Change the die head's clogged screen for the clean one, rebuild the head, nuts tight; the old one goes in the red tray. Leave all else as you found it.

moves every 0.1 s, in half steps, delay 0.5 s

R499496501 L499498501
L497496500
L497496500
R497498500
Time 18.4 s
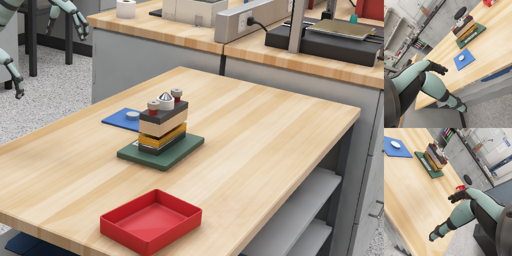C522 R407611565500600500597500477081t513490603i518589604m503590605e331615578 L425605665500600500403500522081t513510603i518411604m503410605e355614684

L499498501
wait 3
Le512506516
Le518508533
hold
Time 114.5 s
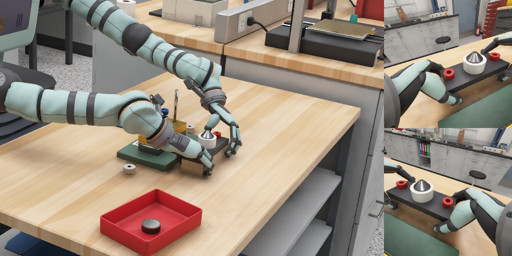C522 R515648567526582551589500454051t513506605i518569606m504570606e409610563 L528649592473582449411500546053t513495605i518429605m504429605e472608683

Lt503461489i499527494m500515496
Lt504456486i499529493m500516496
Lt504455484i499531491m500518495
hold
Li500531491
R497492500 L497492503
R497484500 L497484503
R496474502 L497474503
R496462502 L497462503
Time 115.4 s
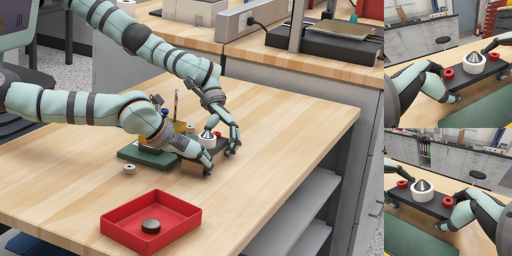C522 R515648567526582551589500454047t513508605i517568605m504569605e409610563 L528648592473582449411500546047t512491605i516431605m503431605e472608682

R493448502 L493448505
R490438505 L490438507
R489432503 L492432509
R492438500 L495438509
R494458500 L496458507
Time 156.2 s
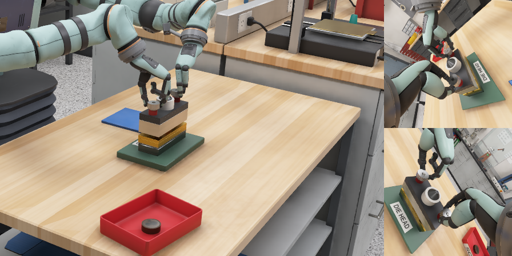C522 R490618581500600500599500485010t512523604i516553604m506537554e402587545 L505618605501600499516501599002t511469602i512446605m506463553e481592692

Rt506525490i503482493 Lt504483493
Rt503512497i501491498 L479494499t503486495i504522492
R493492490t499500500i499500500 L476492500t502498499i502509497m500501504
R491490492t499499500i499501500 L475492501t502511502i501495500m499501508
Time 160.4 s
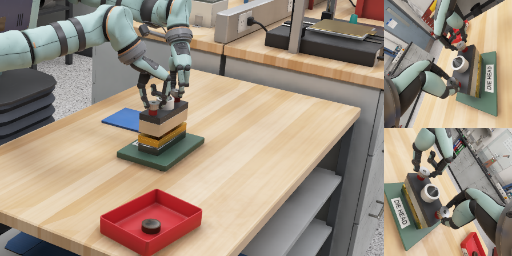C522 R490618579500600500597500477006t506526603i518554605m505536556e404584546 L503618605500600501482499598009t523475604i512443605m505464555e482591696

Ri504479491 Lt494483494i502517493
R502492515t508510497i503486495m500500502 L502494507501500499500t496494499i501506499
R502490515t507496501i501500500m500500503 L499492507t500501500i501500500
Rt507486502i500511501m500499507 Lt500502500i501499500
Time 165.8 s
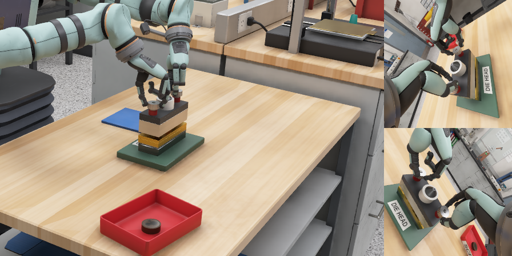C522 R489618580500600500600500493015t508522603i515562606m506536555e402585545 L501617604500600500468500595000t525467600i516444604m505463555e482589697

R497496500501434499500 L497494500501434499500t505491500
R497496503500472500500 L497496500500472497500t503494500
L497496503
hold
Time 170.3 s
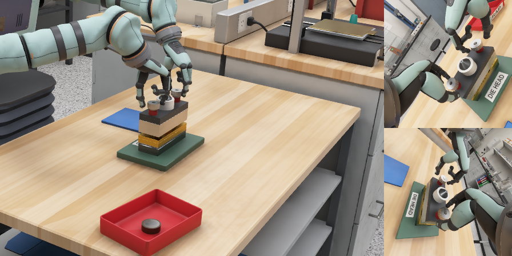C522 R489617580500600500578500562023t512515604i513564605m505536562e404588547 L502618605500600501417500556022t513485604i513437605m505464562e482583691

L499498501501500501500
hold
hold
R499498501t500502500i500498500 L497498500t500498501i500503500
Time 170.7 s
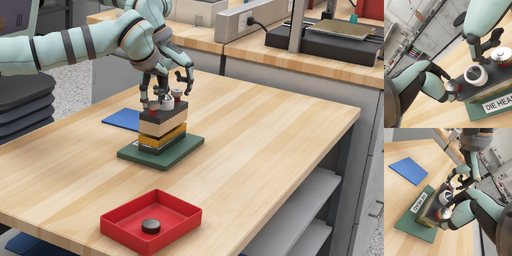C522 R489618580500600500560500580022t512515604i513564605m505536562e406588549 L502617605501600499403501525022t513485604i513437605m505464562e481581687

R499500499t500504500i500495500 L497502500t500496501i500505500
R499500499t500504500 Lt500496500i500505500
Rt500504500i500495500 Lt500495500i500505500
Rt500504500i500495500 Lt500495500i500506500
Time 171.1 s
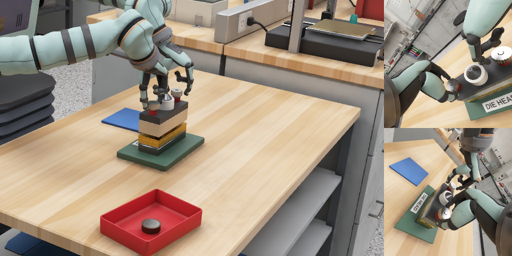C522 R489618580500600500560500580022t512515604i513564605m505536562e406588549 L502618605500600500403500525022t513485604i513437605m505464562e481580686

Rt500504500i500501500 Lt500495500i500501500
Rt500504500i500501500 Lt500496499i501506499
R496498502500506500500t500500499i500498500 L499496501500506500500t500486496i502515495m500500498
R499498501500540500500t501509498i501488498m500500499 L500498503500540500500t502478492i504524491m500500497
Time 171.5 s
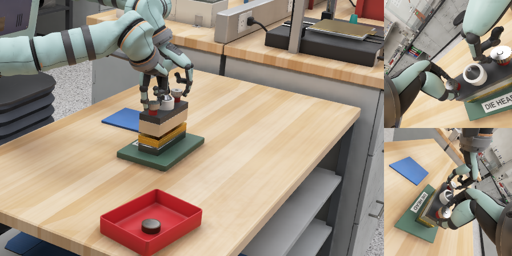C522 R489618580500600500560500580017t513519604i513560605m505536562e406588549 L502618605500600500403500525016t513481605i513441606m505464562e481581686

R499498501500576500500t502518494i503479494m500500497 L499498504500576500500t502475491i504526490
R497496503500590500500t502522493i503476492 L499496504500590500500t500474491m500500497
R497496503500594500500t503523491i503475490m500500497e487484488 L502496504500594500500t498476491m500500497
R497496500499594499500t505522492m500500497 L502496504499596501500
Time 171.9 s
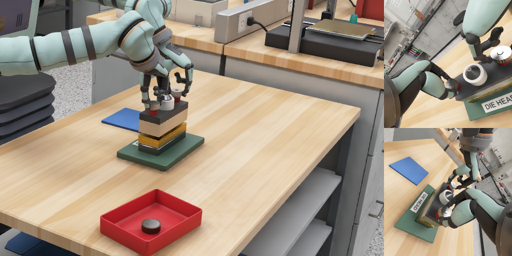C522 R489618580500600500561500579014t513522605i513561606m505536562e406588549 L502618605500600500403500525013t513479605i513442606m505464562e481581686

R497496500499588499500t508522492 L501496501497588500500i504525489m500500497
R496494499500556497500t511522492i504477491m500500497 L500496500497554500500t494478492
Rt512521492 L497496500499520499500t490478492m500500498
R495494506500504500500
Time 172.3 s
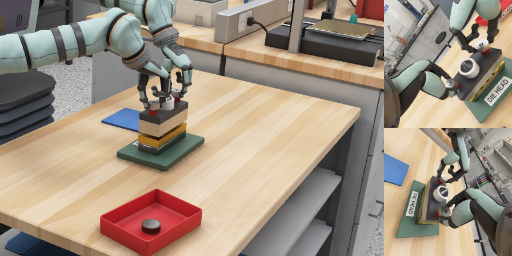C522 R489618580499600500597501526010t508525603i512557605m505536559e401586544 L502618605500600501438499579010t518476604i513444605m505464558e483586696

Rm500500498 L499496504t489477491i501523490m500499498
hold
Rt508514495i503483494 Lt494482494i500517494
R499494510t503505499i501494499m500500501 L505494507t499493498i503507498m500501501
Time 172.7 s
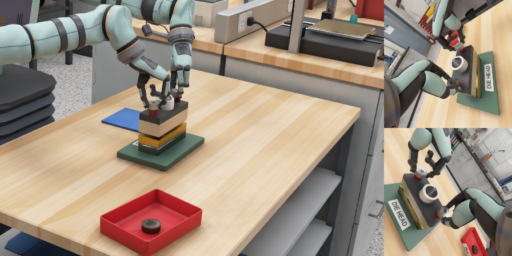C522 R489618579501600500599499485007t506526603i513555605m505537556e402582544 L503619605500600500475500597009t524476604i515445605m505464555e482589698

R499492510t500499500i500501500 L502492507t502500500i504500500m500501501
Rt500499500i500501500 Lt502501500i504499500
Rt501499500i500501500 Lt501502500i502499500
Rt501499500i500502500 Lt500502500i501499500
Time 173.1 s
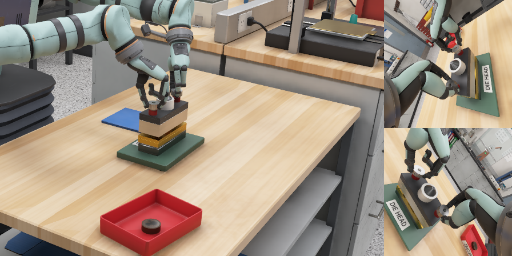C522 R489618579501600500599499484006t508527603i512556605m505537554e402582545 L502618604500600500477500597010t517477604i513447604m505463553e482589698

R497496503499492501500t502494500i500505500m500500501 L499496501500494500500t498507500i500495500m500500502
R499496501499460501500t505491501i500506500m500500504 L499496501501460501500t496506500i499493500m500500505
R499496501500424500500t506491501m500500505 L497498503501424501500t495504500i497493500m500500505
R497498500500408500500t504496501i500501500m500500505 L496498502500408500500t495502500i496498500m500500505
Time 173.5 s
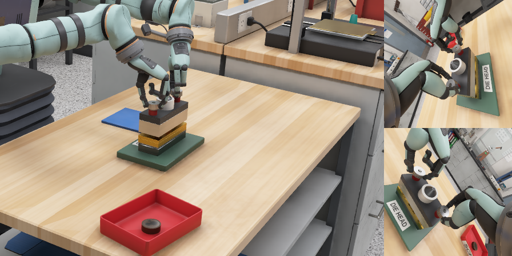C522 R489618580501600500599499484010t506524603i512558605m505537555e402582545 L502618605500600500476500597012t520478604i517444605m506464554e482588698

R499498499500406500500 L497496500499406499500m500500504
R499496499500406500500m500500502 L499496499499406499500
R499496501500414500500 L499496501501412499500t499500500
R499496504501446499500 L499496501501446499500t499500500
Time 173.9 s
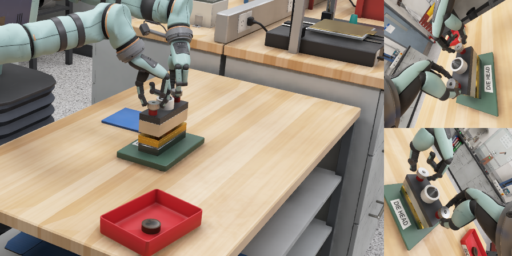C522 R489618580499600499600501505019t510518604i512564605m505536558e401584544 L502618605500600501456499590020t518484604i517438605m506464557e483586698

R497496503
L497496503500498500500
Lm500500501
L497496503
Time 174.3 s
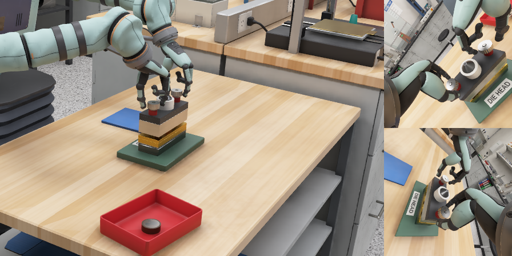C522 R489618580500600500572501569022t512516604i512564605m505536562e405587548 L502618605500600500408500539022t514485604i513437605m505464562e481580688

hold
Rt500502500i500497500 Lt500497500i500503500
R497498503t500504500i500495500 L497498503t500495500i500505500
R497500503t500504500 L497500503
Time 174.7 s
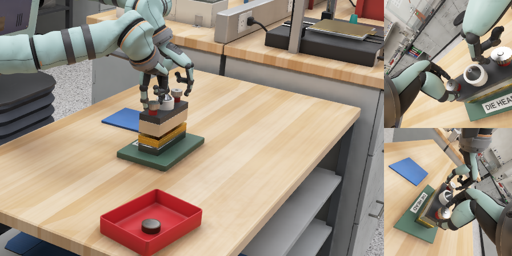C522 R489618580500600500560500580022t512516604i512564605m505536562e406587549 L502618605500600500403500525022t513485604i513437605m505464562e481579686

Rt500504500i500495500 L497498503t500495500i500505500
Rt500504500i500495500 Lt500496500i500505500
Ri501500500 Lt500496500i499500500
Rt500504500i500501500 Lt500496499i501506499
Ri501494499 Lt501486496i502515495m500500498
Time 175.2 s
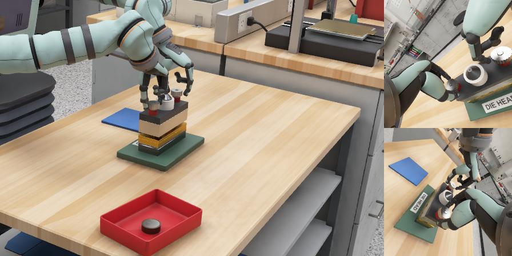C522 R489618580500600500561500579018t512518604i512561605m505536562e406587549 L502618605500600500403500525017t513482605i513440605m505464563e481580686

R497498503500506500500t502513497i502484496m500500498 L499496501500506500500t502478492i504524491m500500497
R497498503500540500500t502521493i503476492m500500497 L497496503500540500500t502476491i504525490
R497496500499576501500t503524491i504475491e472498474 L497496503500576500500t501475491i504525490m500500497
R497496500499590499500t503525490m500500497 L499496501500590500500m500500497
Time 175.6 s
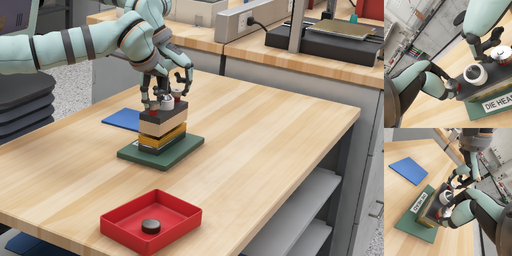C522 R489618580500600500561500579014t512521604i513560605m505536562e406587549 L502618605500600500403500525013t513479605i513442606m506464563e481579686

R499496499500594497500i500476490 L497496500499594501500t497477492
R497496500501594499500t506524490i492482491m500500497 L496494496499596501500m500500497
R497494500501588499500t510524491i491483492 L496496496499590501500
R501494493499554499500t509520493m500500497 L499496499497556500500
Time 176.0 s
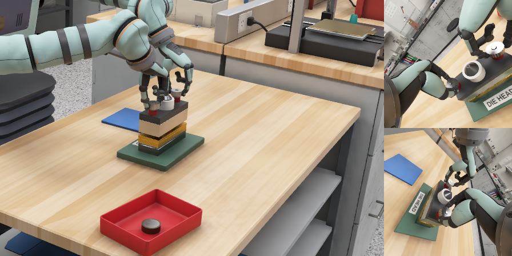C522 R489618581499600499581501558010t512524604i517556605m505536559e402587546 L502618606500600501414500552010t517477604i512443605m506464559e482582692

Rt505519493i500479491 Lt493480492m500500498
R495492476499506499500t499514494i502481491m500500498 Lt497483493i505528488
Rt498514494m500501498
Rt498514494i501482491 Lt500483493i505527489m500499499
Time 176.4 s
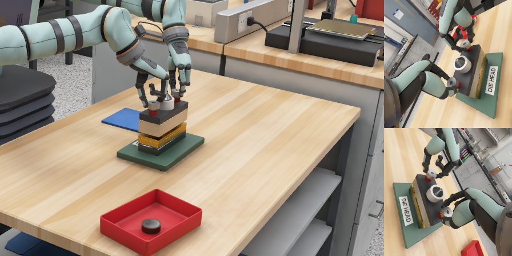C522 R488618583500600501600500493002t509529602i517551604m505536556e402582544 L503618606500600500467500595009t519474604i512442605m506464556e483587699

Lt500487495i503520493
R492490479t496504498i500489495m500500502 L487494496t500496499i501507499m499500500
R492488479t495489502i498505500m500499506 L484492496503500500500t500501500i500499500m500501501
Rt494478504i498516502m500499507 L486492495t500501500i500499500
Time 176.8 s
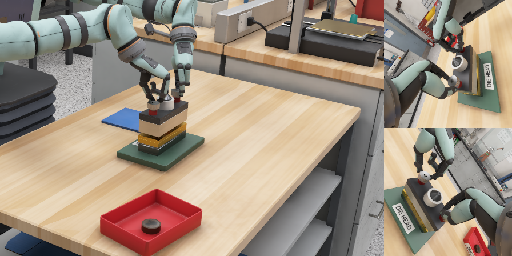C522 R490619583501600501599500485000t518537601i516546604m505537554e403581545 L504618606500600499476501597006t513472603i513444605m506464554e483588699

R492488476t494478504i497519502m500500504 Lt501502500i501499499
R493488478497502500500t496482502i496521501m500500505 Lt501502500i501499500
R499492477497496500500t499493500i495519500 L496498496501494501500t501507500i501497499m500500501
R502492477497462500500t500498500i494519500 L500500497503460500500t501509501i500496500m500500504
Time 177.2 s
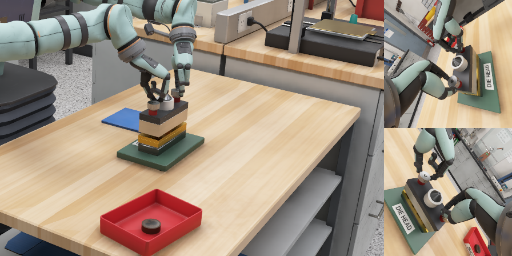C522 R490619583500600501599500485000t518537601i515546604m505537555e403581545 L503618606500600499475501597008t512473604i512442606m505463554e483588698

R498498493499424501500i497506500 L499502499503426500500t501510501i500497500m500500505e501488493
R499496501500410500500i500496500 L496496502500410500500t500505500i500499500m500500505
R499496504501408499500i502493500 L496494504499406499500t500501500i500501500m500499504
R497496503500406497500i502494500 L497494503499406499500
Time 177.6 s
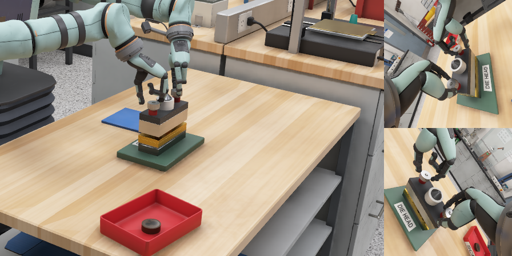C522 R489617581500600500599500486023t513515604i514564605m505536562e402581544 L502617605500600500474500597014t512477604i513438606m506464555e483587698

R497498503499412499500 L499496501500412497500i500501500
R499496501500446500500 L500496500501446499500m500500501
L499496501501482499500
R497496503499496499500
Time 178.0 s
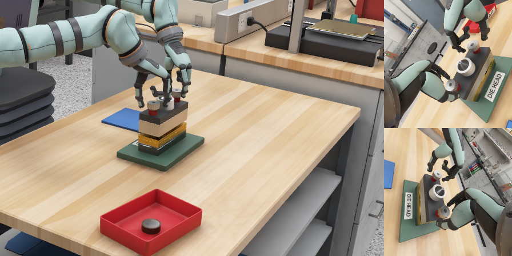C522 R489618580499600500588501548024t513515605i512566605m505536563e401585544 L502618605499600500422499562023t513485604i513436605m506464560e483583694

L497494503500500500500
hold
hold
R500500503t500502500i500498500 L497500500t500497500i500503500
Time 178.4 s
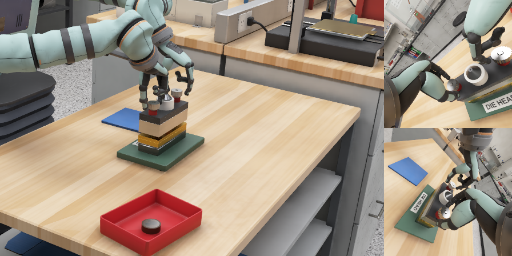C522 R489618580500600500561500579022t513515605i513564605m505536563e406586549 L502618605500600500403500525022t513485604i513436605m506463562e481579686

R499500504t500504500i500496500 L497502500t500495500i500505500
Rt500504500 Li500505500
Rt500505500i500497501 L497496503t500496500i500505500
Rt500504500i500497500 Lt500496500i500505500
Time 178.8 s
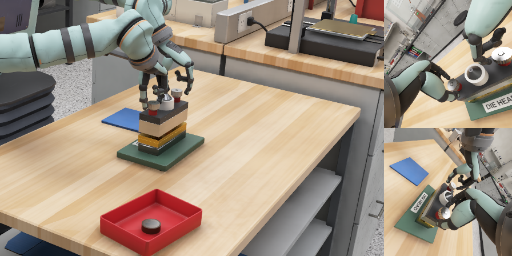C522 R489618580500600500560500580022t513515605i513564605m505536563e406586548 L502617605500600500403500525022t513485604i513437605m506463562e481579686

R499498501t500504500i500496500 Lt500496500i500501500
Rt500505500i500495500 Lt500498500
Rt500501500i499500500 Lt500492498i501511497m500500499
Rt501509498i501492498m500500499 Lt501483495i503520494m500500497
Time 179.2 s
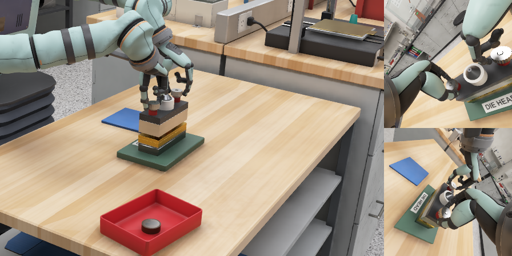C522 R489618580500600500560500580016t513520605i513560605m505536563e406587549 L502618605500600500403500525015t513480604i513442606m506463562e481579686

R499498501500506500500t501519494i502482494m500500497 L499496501500506500500t502476491i504527490
R499496501500536500500t502525490i504476490 L499496501500534500500m500500497
R496496502500564500500i503477491m500500497 L497496503500564500500t501475491m500500497
R497496500500572500500t503526490i502477491m500500497 L497496503500572500500t500476491i499525489
R500496500500564500500t503523491e487492488 L499496504500564500500m500500497
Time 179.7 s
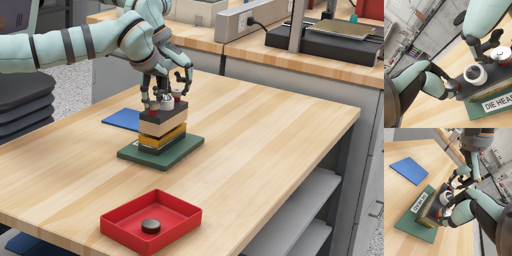C522 R489618580500600500560500580013t513522605i513558605m505536563e406587549 L502618605500600500403500525011t513477604i512443605m506463561e481579686

R503496494499540499500m500500497 L502496504500540500500
Lt497480492m500500497
Rt508524491m500500497
hold
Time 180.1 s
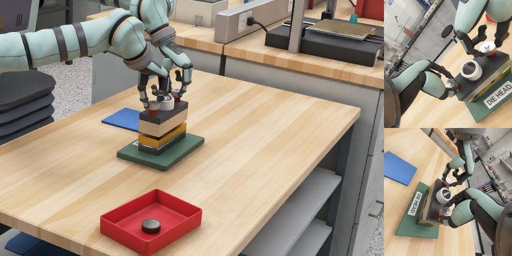C522 R489618581500600500586500551009t511525604i512556605m505536559e401585544 L502618605500600501419500559009t517475604i519445606m506463557e483583693

Rt506519494i502483494 L503496506500504500500t496480492m500499499
R500494492t501506499i500494499m500500501 L502496507500532500500
R500492492t499499500i499500500 L502496507500556500500
Rt499499500i499501500 L503496506500542500500t493480492
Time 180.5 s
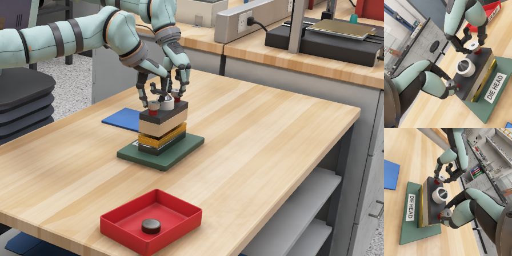C522 R489618582500600500593500537009t509524604i513555604m505536556e401585544 L502618604500600500431500572008t518475604i512444605m506463554e483584695

Rt499498499i499501499
Rt499498499i500501499
Rt500493500i500504500m500500501 Lt490479492i505527489m500500499
Rt502494500i500505500m500500504
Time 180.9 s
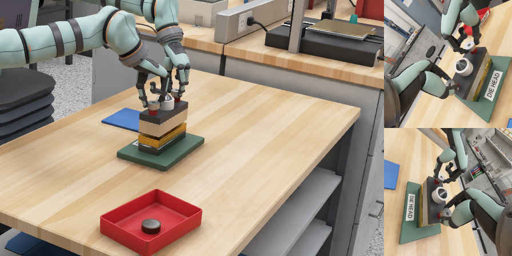C522 R489618581500600500593500537011t509523604i514556605m505536555e401584544 L502618605500600500449500586009t521474604i512444605m506462553e483586698

Rt503496501i500506501m500500505 L500496503500506500500
Ri500502501m500500505 L499496504500528500500
Ri500499500 L499496504500548500500
Rt501500500i500498500 L499496504500536500500t491479491
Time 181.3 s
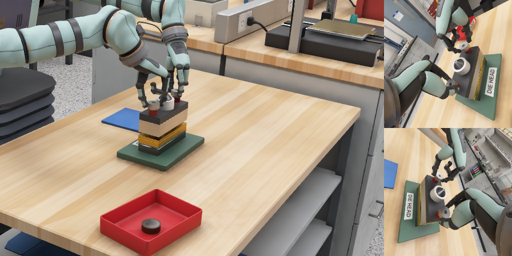C522 R489618580500600500593500536016t509520604i513560605m505536556e400584543 L502618605500600500454500589009t520475604i512444605m506462553e483587698

Rt501500500
L506496505500502500500
L506496505
Rm500500501 Lt494484494i503519492
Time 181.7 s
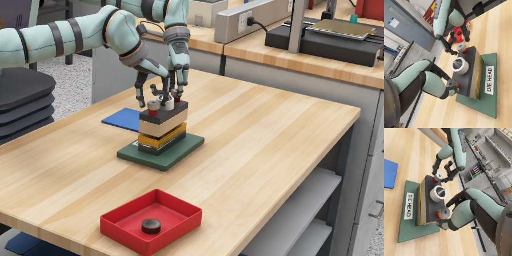C522 R489618580500600500593500536022t511516604i513564606m505536561e400584543 L502618605500600500472500596009t518475604i512444605m506462552e483588698

R502494504 Lt497494498i501507498
R500492503 L505492507t500501500i500499500
L505492507i500499500
Lt499501500i500499500
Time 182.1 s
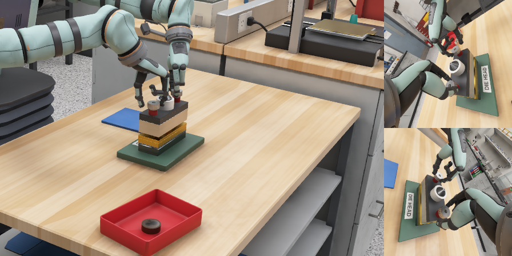C522 R489618580500600500593500536021t512516604i513563606m505536562e400584543 L501618604500600500478500598008t516475604i513446605m506462552e483588698

Lt499502500i500499500
R497494503 L500494503t498505500i500496500m500500502
R497486503500492500500 L500486503500492500500t496508500i500494499m500501505
R499478501500484500500 L497478503500484500500m500501507
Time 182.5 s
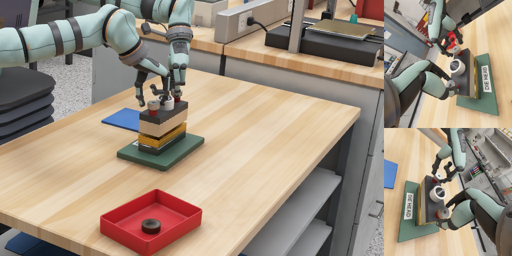C522 R489617580500600500593500536021t512516604i513563606m505536563e401584543 L502617605500600500478500597012t517477604i513443606m506462552e483588698

R499474501500480500500 L496474502500480500500t497503501i500498500m500501506
R497472503500480500500 L499474501500480500500m499500505
R496482502500488500500 L499482501500488500500t499499500
R499492501 Lm500500502
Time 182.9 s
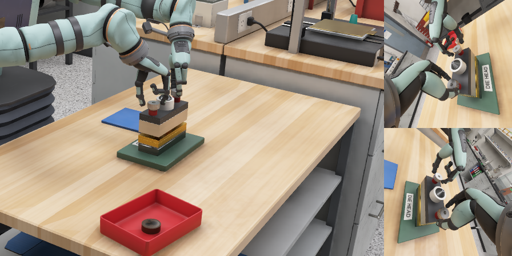C522 R489616580500600500592500538021t512516604i513563606m505536563e401583543 L502616605500600500475500597018t516482604i512439606m506463554e483587698

hold
Lm500500501
R496494502t500497500i500502500 L497494503t500503500i500498500
R490474499500502500500t500492500i500508500 L496482504t500509500i500492500
